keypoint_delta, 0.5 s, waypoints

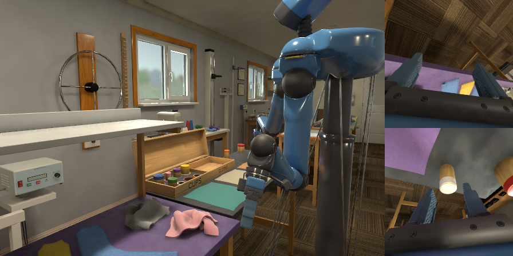R 532 364 2026, 1 94 34, -100 -1 3, 51. L 149 347 684, -28 91 -31, -18 -37 -91, 94. Base. Camera 441, 0 12 99, 100 1 0

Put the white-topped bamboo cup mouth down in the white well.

R500533502501499499501499499 L500500500500500500500499500 B500500500
